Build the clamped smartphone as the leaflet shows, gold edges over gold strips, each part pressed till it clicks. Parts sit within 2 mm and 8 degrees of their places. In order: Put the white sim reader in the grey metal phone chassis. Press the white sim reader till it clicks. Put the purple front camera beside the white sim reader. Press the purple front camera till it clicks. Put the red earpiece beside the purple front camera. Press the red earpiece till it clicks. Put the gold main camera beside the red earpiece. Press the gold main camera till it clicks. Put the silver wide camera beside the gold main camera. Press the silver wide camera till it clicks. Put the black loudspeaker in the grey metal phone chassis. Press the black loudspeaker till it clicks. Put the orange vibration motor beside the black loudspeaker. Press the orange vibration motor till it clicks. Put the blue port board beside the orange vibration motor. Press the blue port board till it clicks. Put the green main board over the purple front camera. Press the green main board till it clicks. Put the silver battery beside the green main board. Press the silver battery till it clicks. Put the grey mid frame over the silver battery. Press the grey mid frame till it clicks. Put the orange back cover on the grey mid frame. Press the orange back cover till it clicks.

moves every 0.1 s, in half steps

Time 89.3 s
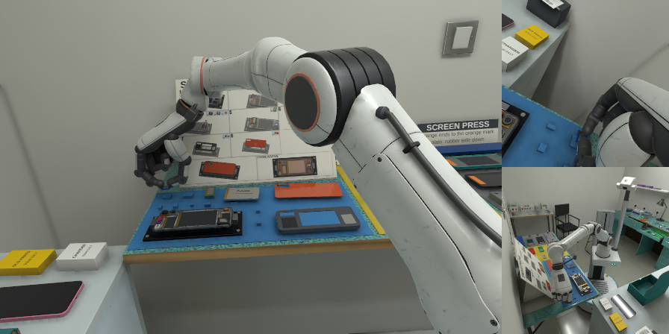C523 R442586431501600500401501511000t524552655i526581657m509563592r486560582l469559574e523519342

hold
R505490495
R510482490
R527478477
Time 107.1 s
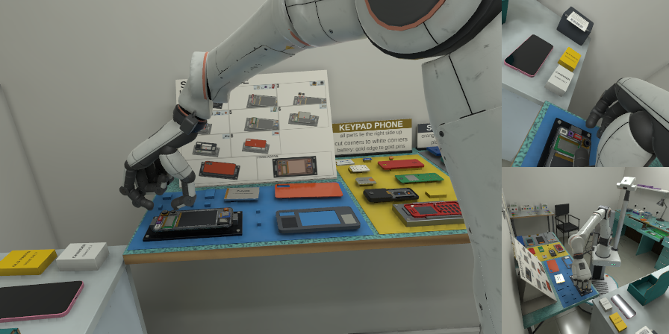C523 R449582397502600499401502515022t523537655i524597657m509562605r486557594l470555584e535493313

R531492519502524500500t499493504
R541488527500536500500
R551488531500546500500
R552488533502554498500
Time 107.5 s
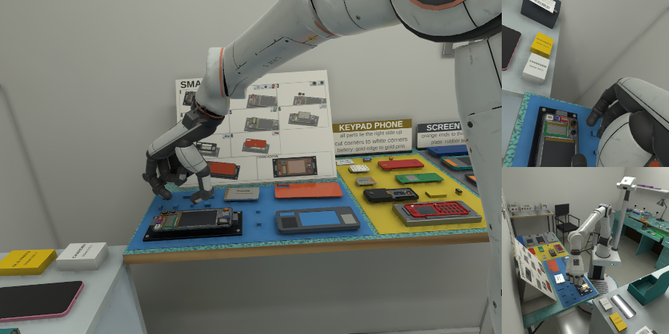C523 R459580404501600498411502545032t522530659i522603660m509562605r486557594l470555584e539491309

R552488533504558499500
R548490533504558499500
R549492531502556498500
R547496528502556498500
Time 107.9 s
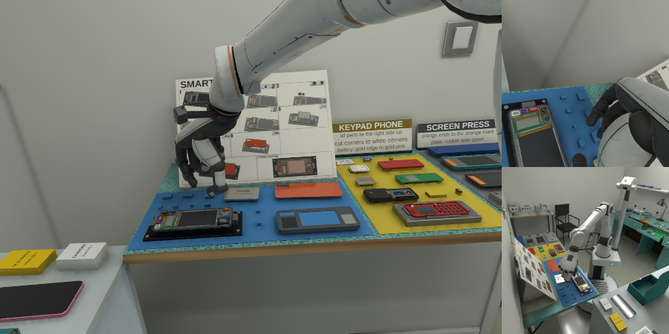C523 R470579412500600498438501579032t522530659i522603660m509562605r486557594l470555584e543488304

R545500530504556499500
R543504529503554496500
R547506530503554496500
R548508533503554496500
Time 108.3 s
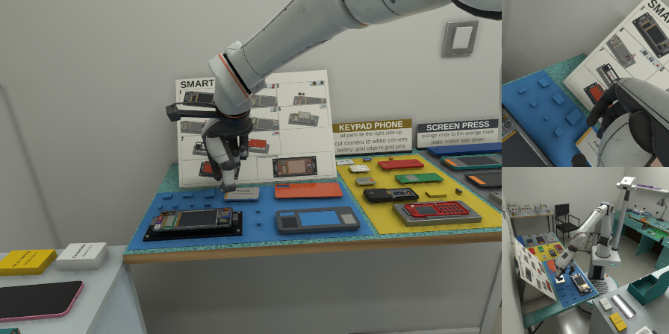C523 R480580419499600499476501597032t522530659i522603660m509562605r486557594l470555584e543488302

R547508530503548496500
R541506529503542496500
R534506523503530496500
R527508516503522496500
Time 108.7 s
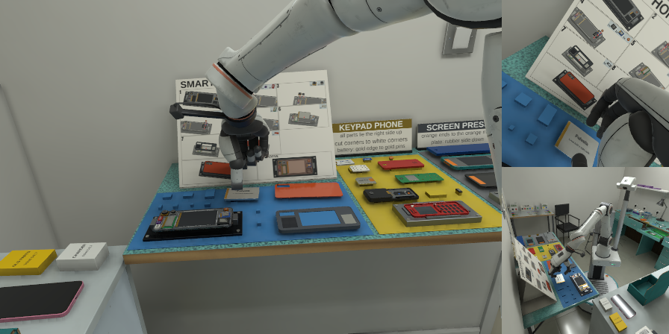C523 R488582425499600500504500600032t522530659i522603660m509562605r486557594l470555584e541489305

R518510510500514498500
R509508504500506498500
R504504501
hold
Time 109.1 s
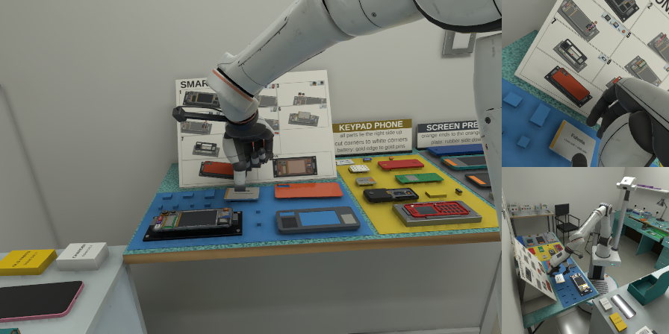C523 R490584426500600500508500600032t522530659i522603660m509562605r486557594l470555584e541490307

hold
R500500498
R498510500
R494520499
R492526498
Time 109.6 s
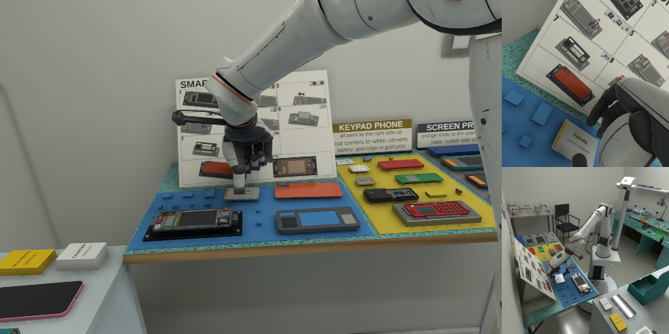C523 R489585426500600500508500600032t522530659i522603660m509562605r486557594l470555584e540490307

R494526499
R496520499
R500512498
R500504498
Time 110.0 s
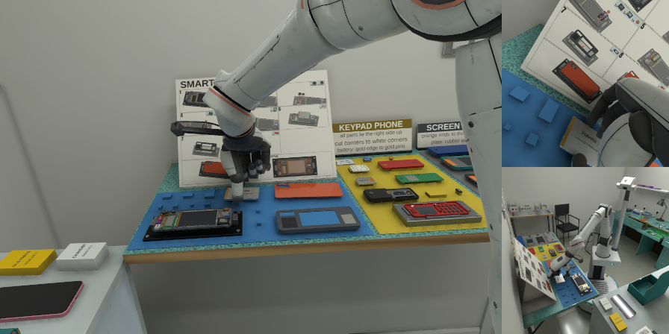C523 R488591426500600500508500600032t522530659i522603660m509562605r486557594l470555584e539491309

hold
Ri500501500
hold
R502500498
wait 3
R500502498
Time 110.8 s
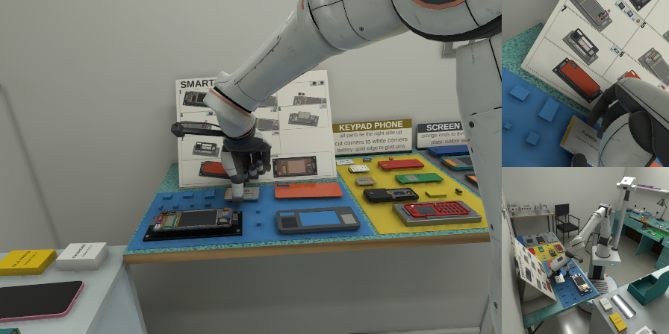C523 R488591426500600500508500600032t522529659i522604661m509562605r486557594l470555584e539491309

hold
Rt499500501
Ri500499500
hold
Rt500502500i500498500
Rt501504498i501496499m500500498r500501498l500500499
Rt501507498i501494499m500500495r500500496l501500496
Rr500500496l501501496
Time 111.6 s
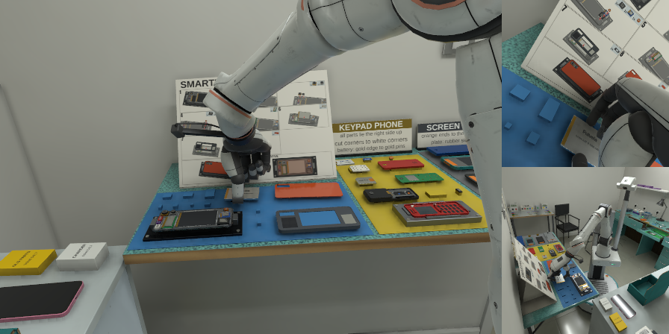C523 R488591426500600500508500600032t522530659i523603660m509562604r486557593l470555584e539491309

Rt500504499i500496499m500500495r500500496l501501496
R500498500m500500496r500500496l501501496
R502494500m500500496r500501496l500501497
R502488498m501500496r500501496l500501497
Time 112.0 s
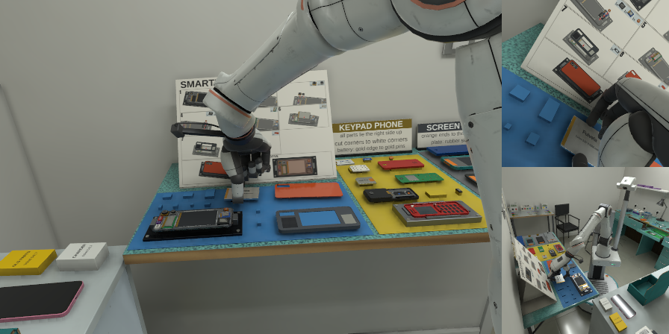C523 R488591426500600500508500600031t522530659i522603660m509562597r486557586l470557578e539491309

R500482498
R500478498m500501498r499502498
R500476498t501504499i501496499r499502498l500501499
R500484498t501505499m500501497r500501498l500501498
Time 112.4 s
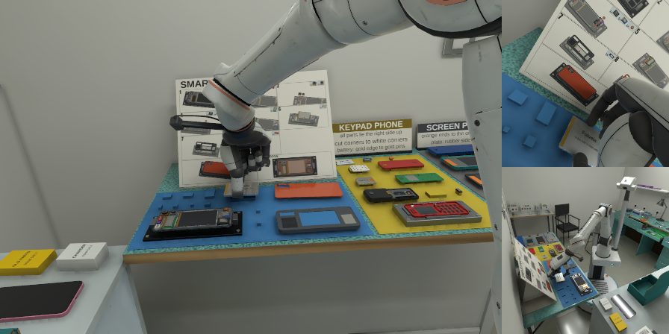C523 R488587426500600500508500600030t522531659i523602660m509563593r486559583l469558575e540490308

Ri501496498m500501497r500501497l500501498
Rm500501497r500501497l500501498
Rr499502498
R502496498t500505498i500496499m500500499
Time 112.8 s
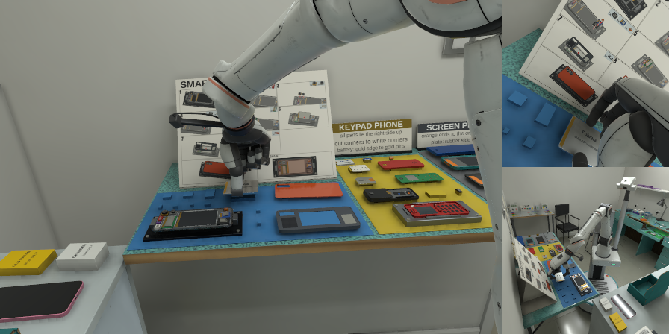C523 R488586426500600500508500600031t522531659i523602659m509564590r486560580l469559573e540490308

R500488498
R497478495
R484470478498498500500
R470470457496496499500
